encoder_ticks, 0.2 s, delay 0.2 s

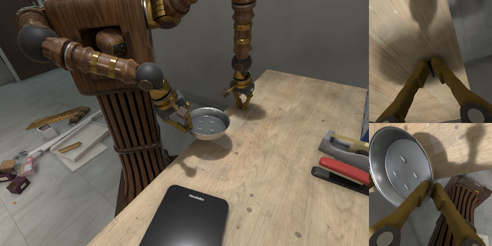R joints 92 -19 70 59 115 51 -120, 416 252 95, -8 41 -91, 16 -89 -42, 4. L joints 128 32 -35 122 9 3 -110, 222 518 15, -12 17 -98, -83 -56 0, 6. Torso joints 453. Camera 916 208 499, -79 6 -61, 12 99 -6
3097,1827,2840,2718,3357,2626,682,4,3504,2407,1653,3437,2154,2079,801,6,453

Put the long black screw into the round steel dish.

3097,1829,2840,2721,3357,2624,682,0,3516,2398,1646,3443,2154,2071,802,3,453
